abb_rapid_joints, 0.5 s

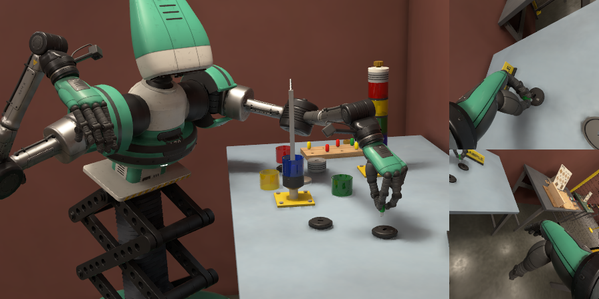R joints 27 75 53 124 91 -115 24, 379 -401 279, 0 0 -100, 100 0 0, 96, tips 15 -12 123, 21 106 124, 4 106 125, -13 107 122, -28 104 102. L joints 97 18 -58 58 55 -70 14, 766 93 72, -1 0 -100, -95 32 1, 3, tips 15 -36 124, 24 -50 125, 6 -58 125, -10 -43 56, -22 -42 51. Torso joints 92. Base. Camera 1412 -1075 580, -67 69 -27, 73 69 -6
T_ROB_R: MoveAbsJ [27.0,74.8,52.6,124.1,90.9,-115.1,24.1], vmax, fine, tool0;
T_ROB_R: g_MoveTo 96.0;
T_ROB_R: Set_thumb [14.9,-12.1,123.0];
T_ROB_R: Set_index [21.1,105.7,124.2];
T_ROB_R: Set_middle [4.0,106.3,125.3];
T_ROB_R: Set_ring [-12.5,106.7,121.6];
T_ROB_R: Set_little [-28.2,104.4,102.2];
T_ROB_L: MoveAbsJ [96.7,18.3,-57.9,57.8,55.4,-69.8,13.9], vmax, fine, tool0;
T_ROB_L: g_MoveTo 3.1;
T_ROB_L: Set_thumb [14.7,-35.8,124.0];
T_ROB_L: Set_index [23.8,-50.2,125.2];
T_ROB_L: Set_middle [6.5,-57.6,125.0];
T_ROB_L: Set_ring [-10.5,-43.1,55.8];
T_ROB_L: Set_little [-22.1,-42.1,51.0];
Set_torso [92.4];
Set_base [0.0,0.0,0.0];

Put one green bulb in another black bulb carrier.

T_ROB_R: Set_thumb [14.9,-12.0,123.1];
T_ROB_R: Set_index [21.1,105.6,124.3];
T_ROB_R: Set_ring [-12.6,106.7,121.6];
T_ROB_L: MoveAbsJ [95.5,18.5,-58.2,58.3,54.4,-68.5,14.5], vmax, fine, tool0;
T_ROB_L: g_MoveTo 0.0;
T_ROB_L: Set_thumb [14.9,-43.1,121.9];
T_ROB_L: Set_index [23.2,-47.5,124.5];
T_ROB_L: Set_middle [5.9,-52.0,123.0];
T_ROB_L: Set_ring [-10.7,-43.4,55.5];
T_ROB_L: Set_little [-21.4,-41.3,50.9];
